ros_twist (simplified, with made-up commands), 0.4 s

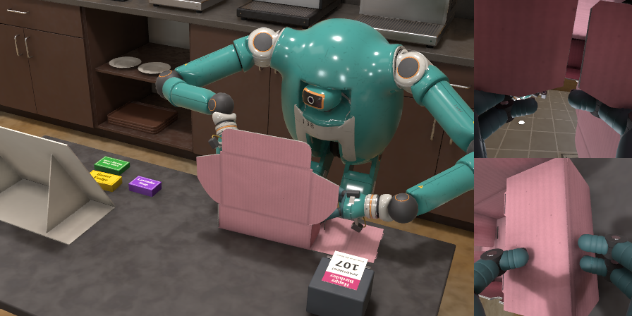R 532 -95 80, 50 50 -71, 9 -84 -53, 47, tips 0 -32 129, 12 31 131, -12 33 131. L 522 103 80, 8 -98 -18, 99 9 -9, 28, tips 0 23 130, 12 -21 130, -12 -22 131. Base. Camera 1756 504 910, -79 -39 -48, -45 89 1

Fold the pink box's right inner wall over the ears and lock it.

right_twist: {linear: {x: 0.000, y: 0.005, z: -0.040}, angular: {x: -0.73, y: -0.07, z: 0.01}}
right_gripper: {position: 0.042}
right_thumb: {thumb_x: 0.000, thumb_y: 0.003, thumb_z: 0.000}
right_index: {index_x: 0.000, index_y: -0.003, index_z: -0.003}
right_middle: {middle_x: 0.000, middle_y: -0.003, middle_z: -0.003}
left_twist: {linear: {x: 0.000, y: 0.000, z: 0.000}, angular: {x: 0.00, y: 0.00, z: 0.00}}
left_gripper: {position: 0.028}
left_thumb: {thumb_x: 0.000, thumb_y: 0.000, thumb_z: 0.000}
left_index: {index_x: 0.000, index_y: 0.000, index_z: 0.000}
left_middle: {middle_x: 0.000, middle_y: 0.000, middle_z: 0.000}
cmd_vel: {linear: {x: 0.000, y: 0.000}, angular: {z: 0.000}}
